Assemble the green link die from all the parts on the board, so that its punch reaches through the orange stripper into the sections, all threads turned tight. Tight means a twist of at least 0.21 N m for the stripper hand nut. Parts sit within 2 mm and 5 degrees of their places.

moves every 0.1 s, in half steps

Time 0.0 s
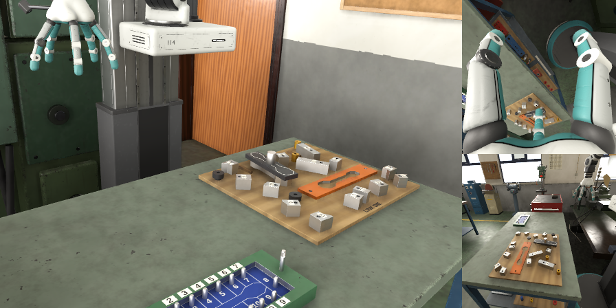C521 R412549496500600500575500567158t500410647i585472647m553573647r447573647l415472647e442422568

hold
hold
B501498500
hold
R500500500
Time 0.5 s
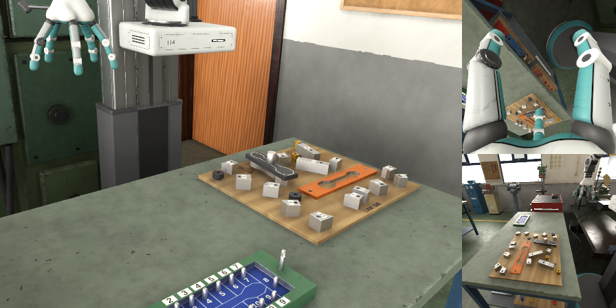C521 R412549495500600500575500567158t500410647i585472647m553573647r447573647l415472647e442422568

B501499500
R501498503
B502498500
B502497500
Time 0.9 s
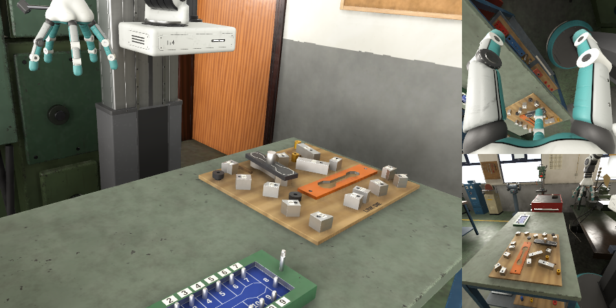C521 R412549495500600500575500567158t500410647i585472647m553573647r447573647l415472647e442422567

B503496500
B503495500
B504495500
B504495500
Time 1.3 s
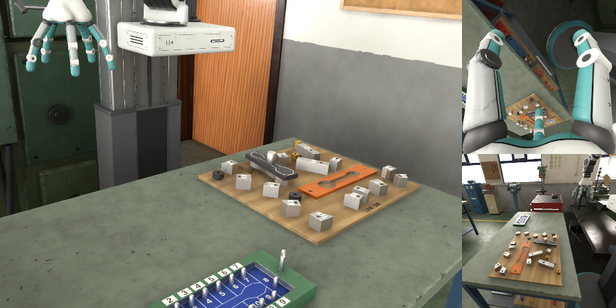C521 R411549492500600500575500567158t500410647i585472647m553573647r447573647l415472647e441422565

B504494500
B505493500
B505493500
B505493500
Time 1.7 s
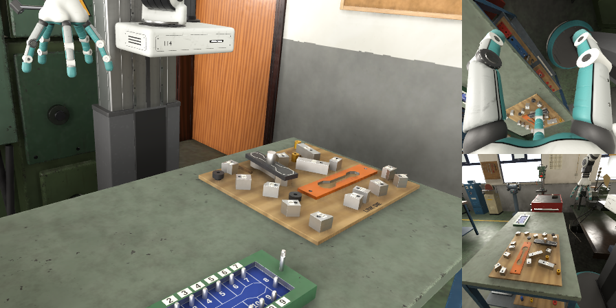C521 R410549489500600500575500567158t500410647i585472647m553573647r447573647l415472647e440422561

B506492500
B506492500
B506492500
B506491500
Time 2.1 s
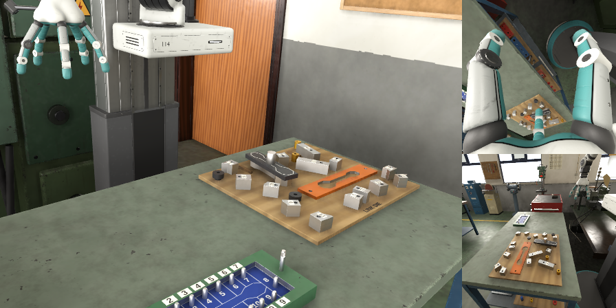C521 R410549484500600500575500567158t500410647i585472647m553573647r447573647l415472647e439422557

B506491500
B506491500
B506492500
B506492500
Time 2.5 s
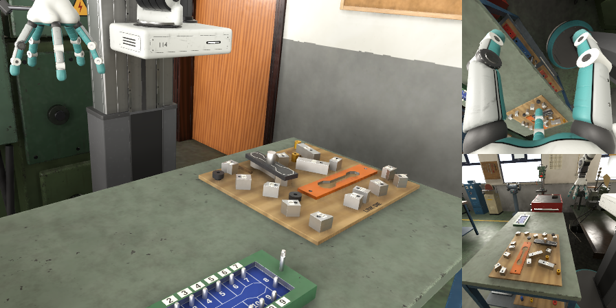C521 R408549480500600500575500567158t500410647i585472647m553573647r447573647l415472647e438422552

B506492500
B506492500
B506492500
B505492500
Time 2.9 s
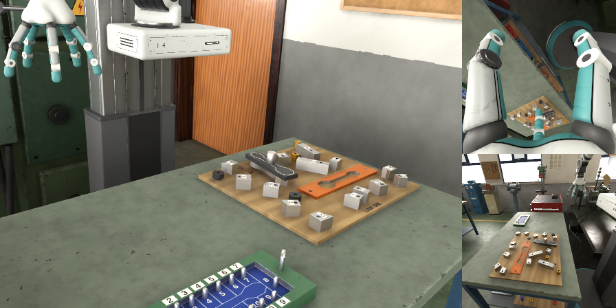C521 R408549475500600500575500567158t500410647i585472647m553573647r447573647l415472647e437422548

B505493500
B505494500
B504494500
B504494501
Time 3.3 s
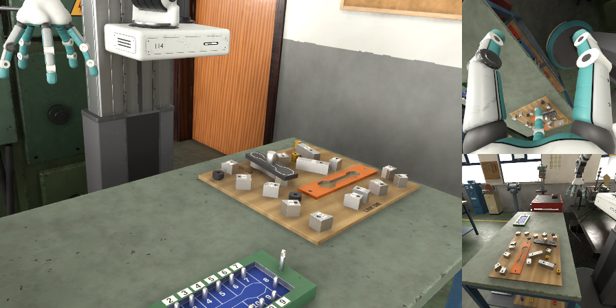C521 R407549472500600500575500567158t500410647i585472647m553573647r447573647l415472647e436422544

B504495501
B503496500
B502497499
B502497500
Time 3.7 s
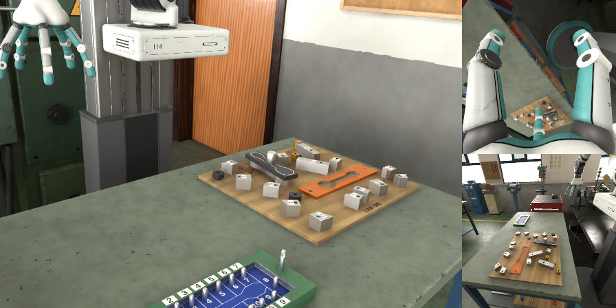C521 R406549469500600500575500567158t500410647i585472647m553573647r447573647l415472647e436422542

hold
hold
hold
hold
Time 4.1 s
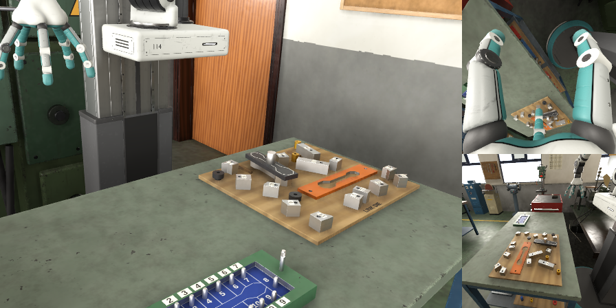C521 R406549469500600500574500567158t500410647i585472647m553573647r447573647l415472647e436422542

hold
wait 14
R500502500
R500512500e500514500
R499528502e501530503
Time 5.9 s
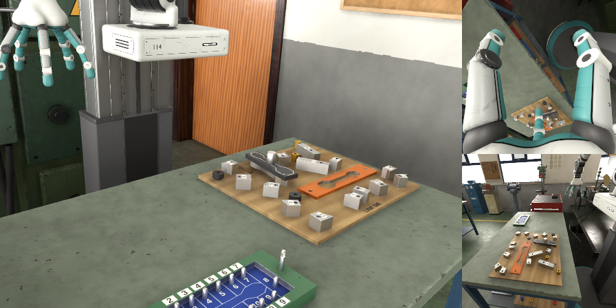C521 R406551469500600500574500567158t500410647i585472647m553573647r447573647l415472647e436423541

R501542503e500540500
R502550501e498542495
R500548500e498542495
R500540500e500540500
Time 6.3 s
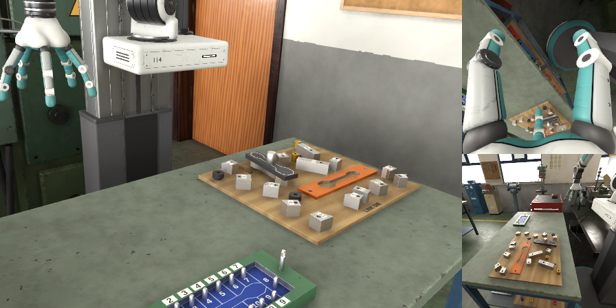C521 R406561469500600500574500567158t500410647i585472647m553573647r447573647l415472647e435432540

R499538502e500540500
R499538502e500540500
R500538500e500540500
R500536500e501540503
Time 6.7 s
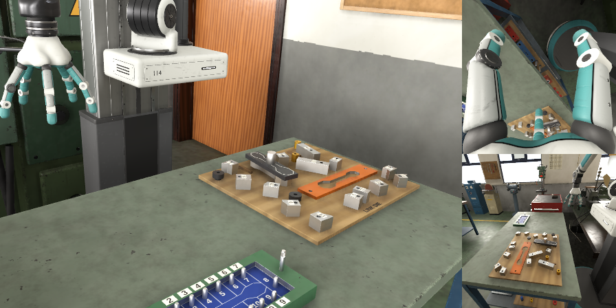C521 R406570469500600500574500567158t500410647i585472647m553573647r447573647l415472647e435441540

R502530501e503538508
R501516503e503528508
hold
hold
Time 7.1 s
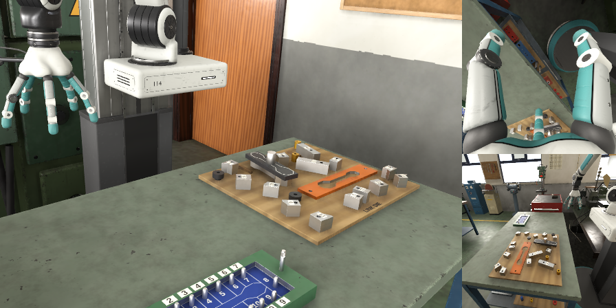C521 R406574469500600500574500567158t500410647i585472647m553573647r447573647l415472647e436447542

R500500500
hold
hold
R500494500
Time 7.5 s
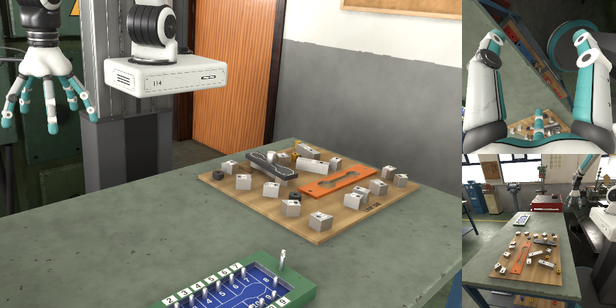C521 R406574469500600500574500567158t500410647i585472647m553573647r447573647l415472647e436447542

R500484500
R509476493500498500500
R523474481500492500500
R542478461500490500500
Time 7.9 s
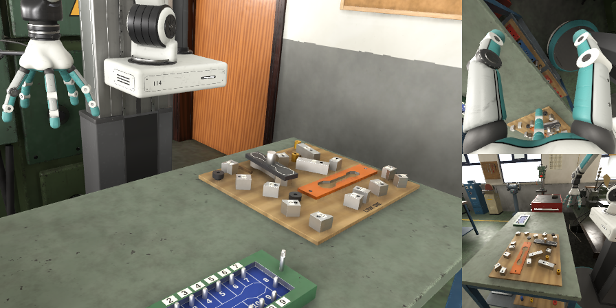C521 R409570467500600500573500569158t500410647i585472647m553573647r447573647l415472647e437446543

R561482441500488500500
R575488429
R582492422498502499500
R586496419499512497500
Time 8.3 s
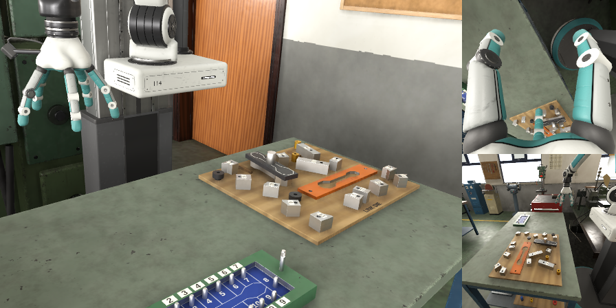C521 R424567452499600500570500572158t500410647i585472647m553573647r447573647l415472647e440448536

R586498419499522497500
R586500419498528499500
R586500419498530499500
R587498421499532497500
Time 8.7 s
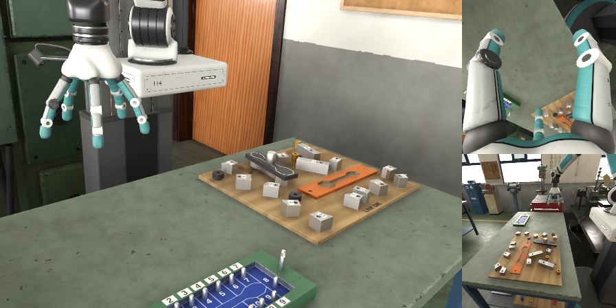C521 R443567433500600500582500557158t500410647i585472647m553573647r447573647l415472647e445454522

R585498421497534497500
R585498421497536497500
R585498421499536497500
R585500421498536499500
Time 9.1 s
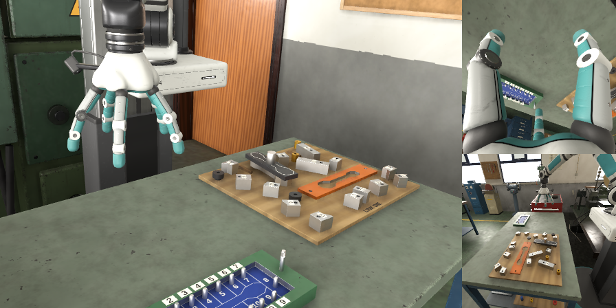C521 R463567415501600499595499532158t500410647i585472647m553573647r447573647l415472647e452464509

R585504421498538499500
R584512422497538497500
R582526423497538497500
R573546429499538497500
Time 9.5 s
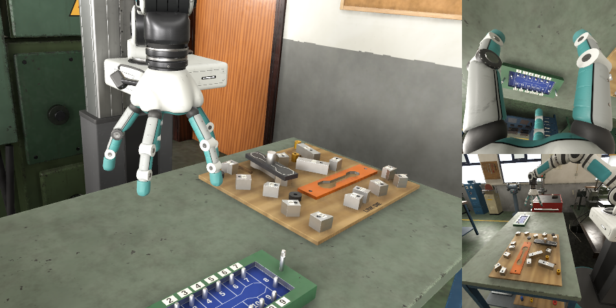C521 R482570397501600499600499504158t500410647i585472647m553573647r447573647l415472647e460480494

R565568438499534497500
R550586452498528499500
R535596467496520498500
R521594481496512498500
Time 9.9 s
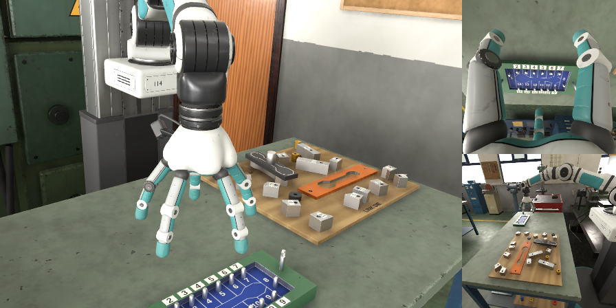C521 R494589386502600498598498482158t500410647i585472647m553573647r447573647l415472647e467504484

R508580490498506499500
R502558496
R499536502
R499516502498500499500
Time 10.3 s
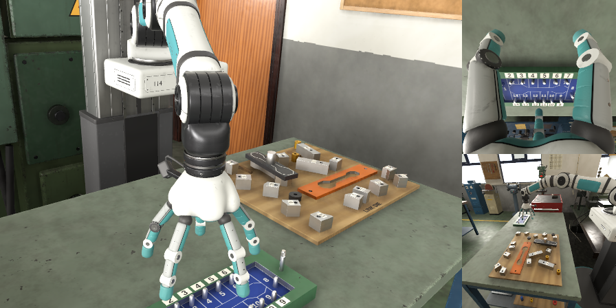C521 R495603384502600498598498479158t500410647i585472647m553573647r447573647l415472647e468514481

hold
R498498504
R498498504
hold
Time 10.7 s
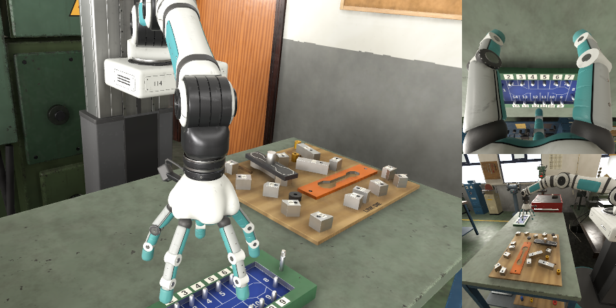C521 R495603384502600497598497479158t500410647i585472647m553573647r447573647l415472647e468514481

hold
hold
R498496506
hold
hold
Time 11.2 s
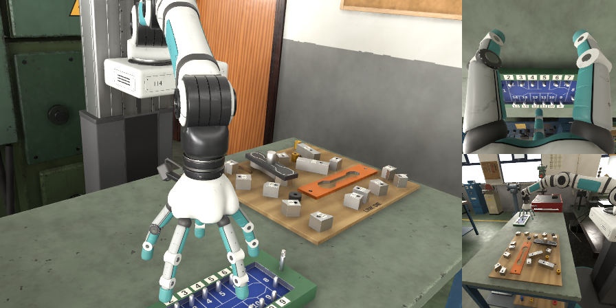C521 R495603385502600498598498479158t500410647i585472647m553573647r447573647l415472647e468513481

hold
R500506500
R500516500
R500524500
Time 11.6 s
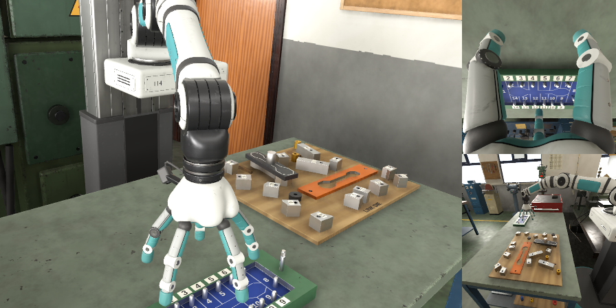C521 R495605384502600497598498479158t500410647i585472647m553573647r447573647l415472647e468515481

R499526502
R499522502
R499516502
R498510504
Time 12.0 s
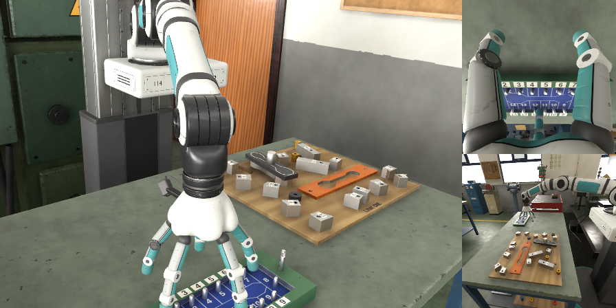C521 R495610384502600497598498479158t500410647i585472647m553573647r448573647l415472647e468519480

hold
hold
hold
R498500506
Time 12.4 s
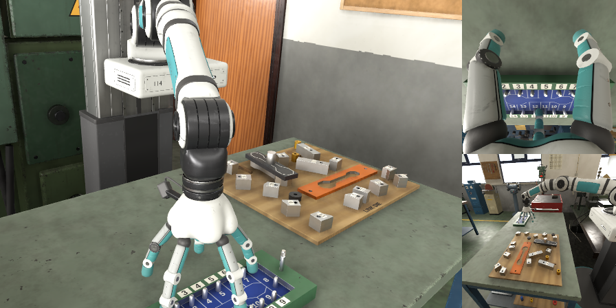C521 R495611384502600497598498479158t500410647i585472647m553573647r447573647l415472647e468519480

R495502511
R492502518
R489500526
R484498534501500498500
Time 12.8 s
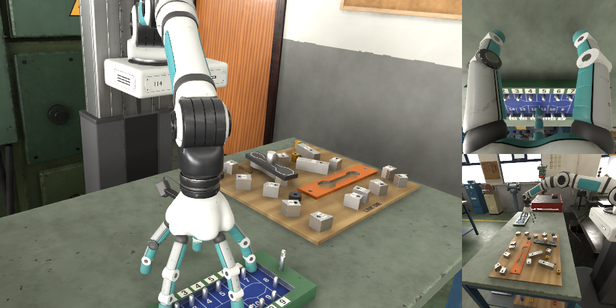C521 R494612387503600497598497479158t500410647i585472647m547577646r447573647l409476645e468513481

R477498545m503497500
R472498558502500501500l508494503
R469498565m509494501l511493504
R467498569m510493501l512492504
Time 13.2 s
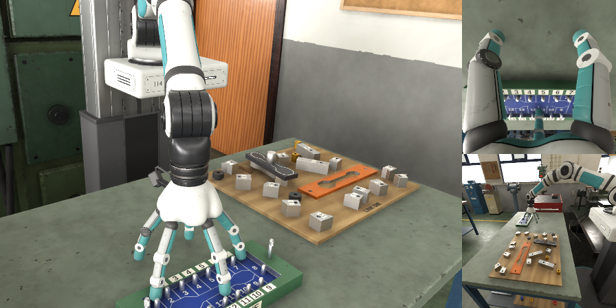C521 R489612397503600497598496478158t500410647i585472647m545579646r447573647l409476645e465499485

R466500572m511493501l512493504
R463500573m511492500l512495503
R463500573m511492500l512494503
R465500574m511492500l511493503
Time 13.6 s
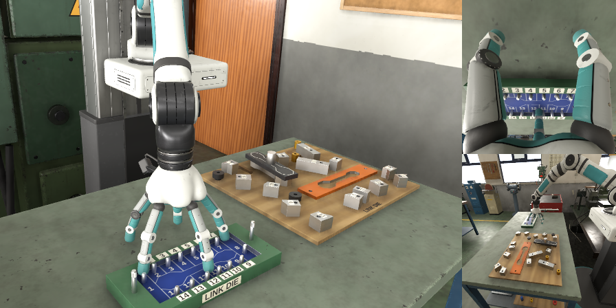C521 R482612411503600496598496478158t500410647i585472647m549576647r447573647l413474646e462486491

R465500574m511491500l511493503
R464500576m512491499
R464502576m512491499
R464502576m512492498l510495502
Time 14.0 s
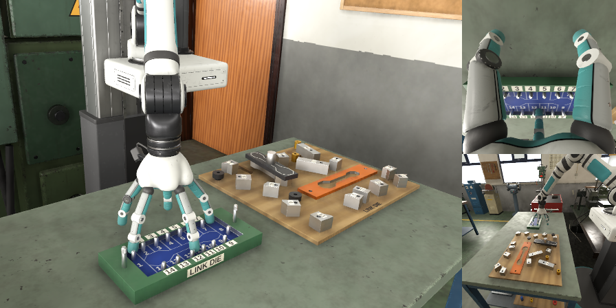C521 R475612425503600496598496478158t500410647i585472647m553571647r447573647l415472647e459477497

R465502574
R468502571
R471500566
R474500556m508497499l508496502
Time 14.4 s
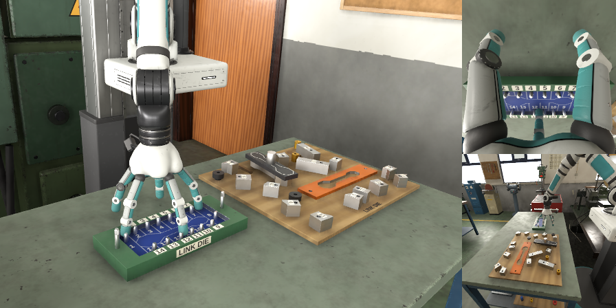C521 R469612437503600496598496478158t500410647i585472647m555570646r447573647l416471647e456470502

R479500545
R484500534l507497502
R490500524m506498499l506497502
R495498513
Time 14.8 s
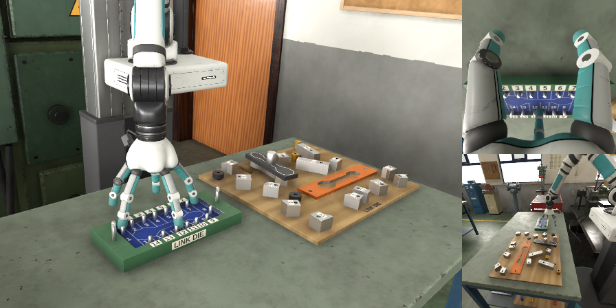C521 R466611441503600496598497478158t500410647i585472647m555571647r447573647l416471647e455467505

R500492504m505498499l506497502
R501480503m505499500
R499468502m504499500l504498501
R498460504m499500500
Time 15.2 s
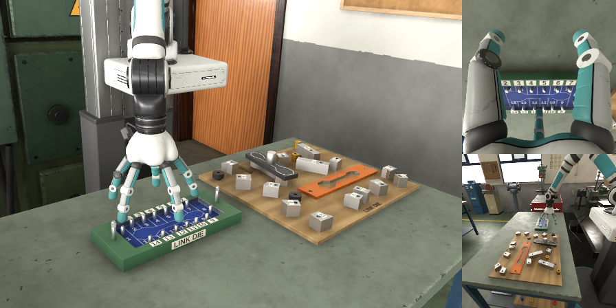C521 R466607442503600497598497479158t500410647i585472647m560570646r447573647l421469648e455466507

R500454500m494502501l497502499
R500456500m494503500l494503498
R500462500m496502500
R499474502m498501500
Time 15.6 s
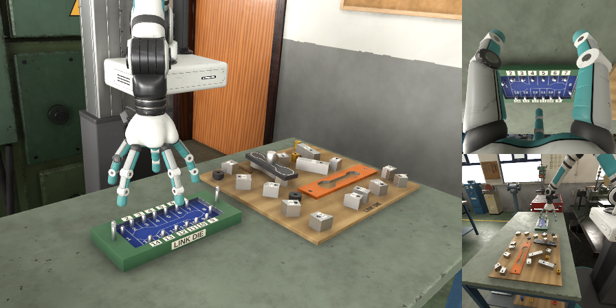C521 R467598441503600497598497479158t500410647i585472647m554572647r447573647l416472647e454461512

R499484502
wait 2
R499498502
hold
Rt500501500
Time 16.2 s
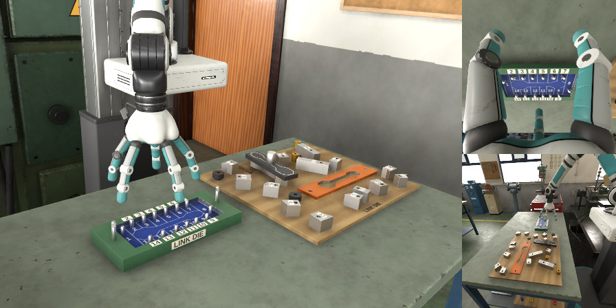C521 R467597442503600498598497479158t500410647i585472647m553573647r447573647l415472647e454461513

Rt500517507i492503504m495493504r505493504l507504504
Rt500550510i475510509m484478509r516479509l527512509
Rt500580502i454519510m470460510r531461510l547521510
Rt500594479i453519506m470460506r532461506l548521506
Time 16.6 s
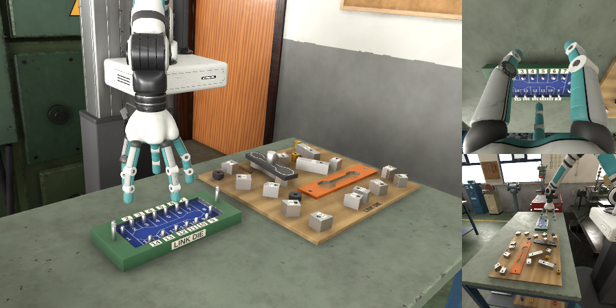C521 R467597442503600498598497479103t500456657i565481655m540555655r461555655l436482655e454461513

Rt500566476i460516501m474466501r527467501l532514501
Rt500533481i477509498l516507499
Rt500511491i492503499m495493499r505493499l510504498
Rt500501499i496501497m497496497r503494496l509502496
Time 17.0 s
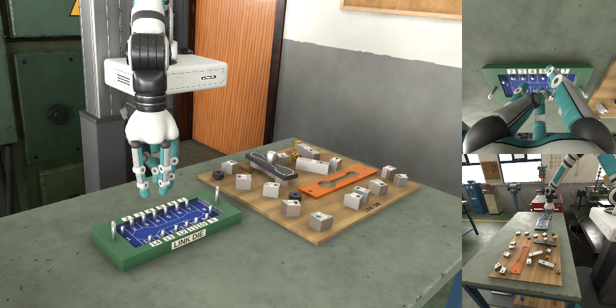C521 R467597442503600498598497479036t500522633i527496656m516523656r486524656l468496656e454461513

Rt500492506i495499486m497495485r502494486l511500485
Rt500484511i494498467m498497467r502493467l508497467
Rt500482511i502496458m501500458r496502458l498494459
Rt500484509i507495467m503505469r497505468l492494468
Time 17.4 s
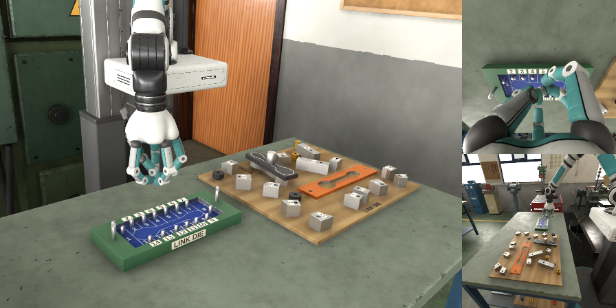C521 R467597442503600498598497479020t500513639i518495626m513516627r487515628l483496625e454461513

Rt500489506m502506482r498507481
Rt500495503i504498495m503505497
Ri502500498m502503497r498502497l498499498
Rt500497500i501500499m496494502r504494502
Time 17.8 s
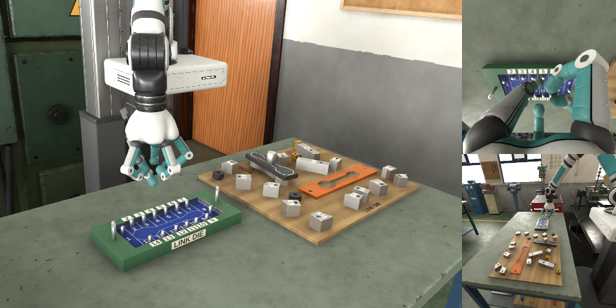C521 R467597442503600498598497479019t500500646i525492609m516522611r485521609l475492609e454461513

Rt500486505m496494502r504494502
Rt500486505
Rt500486504m496494502r504494502
Rt500485503m496494502r504494501
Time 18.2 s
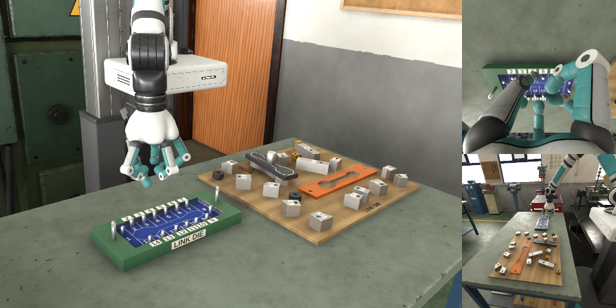C521 R467597442503600498598497479018t500487651i526492608m511515613r489515612l475491608e454461513

Rt500485502m496494501r504494501
Rt500485502m496494501r505494501
Rt500485501m495494501r505494501
Rt500485500m495494501r505494501
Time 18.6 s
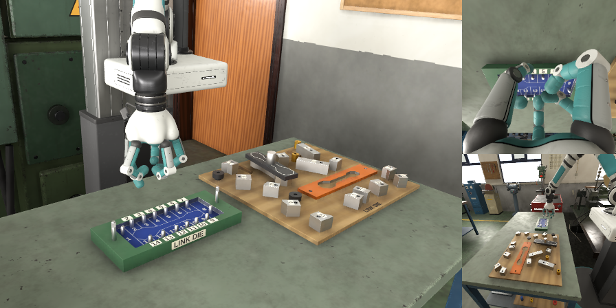C521 R467597442503600498598497479019t500468653i526492608m507508616r493508614l475491608e454461513

Rt500485499m495494500r505494500
Rt500486498m494495500r505496501
Rt500488498m495496501r505498502
Rt500494498m495498502r505499503
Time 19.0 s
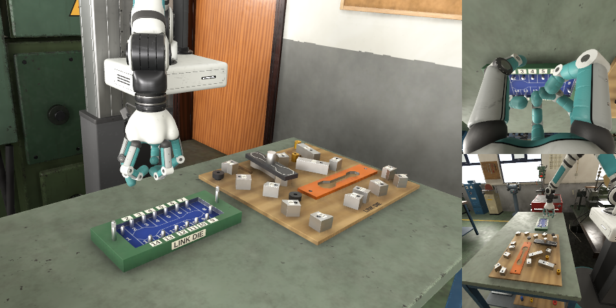C521 R467597442503600498598497479026t500451652i526492608m506504620r494502619l475491608e454461513

R497496501t500500498m496499503r504500503
R499488502t500504498m496500503r504501504
R503480503t500506497m497500503r503502504
R517474507500496500500t500506497m497501504r503502504
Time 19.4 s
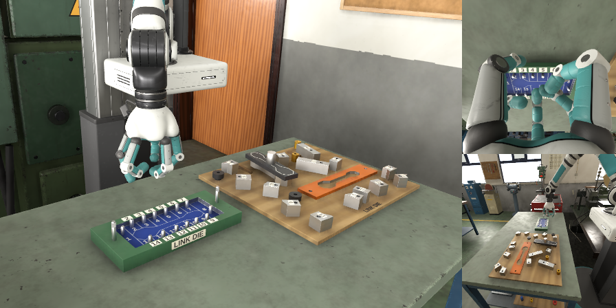C521 R467595442503600497598497479025t500453649i526492608m506504626r494503625l475491608e454460514

R536474513500492500500t500506497m498501504r502502504
R564478518500490500500t500505497m498501504r502502504
R587482525500490500500m499502504r501502504
R602488530500496500500m499502504r501503504
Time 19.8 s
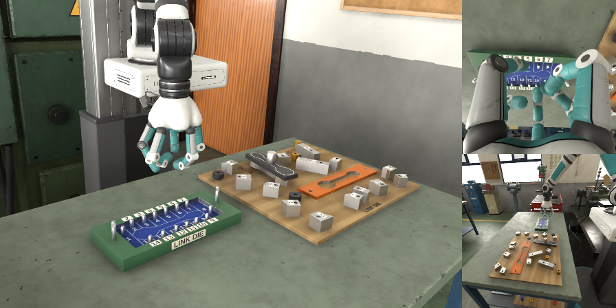C521 R480590445503600498599497486023t500459645i526492608m507507633r494505631l475491608e459458518

R608492532500506500500m500502504r501503504
R610494533500518500500t500500501m500502504r500503504
R613496532503526499500m501502504r500502504
R613498532503530499500m501503504r499502504
